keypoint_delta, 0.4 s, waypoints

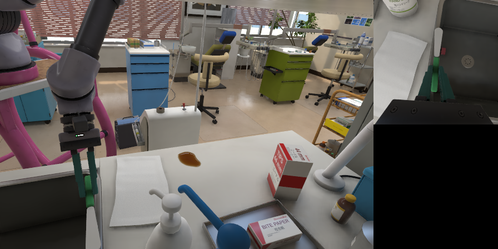R -198 387 369, 19 88 -43, -92 0 -40, 15. Camera 426, 3 48 88, 100 -7 0

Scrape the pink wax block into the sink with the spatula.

R575476545493500498506500503
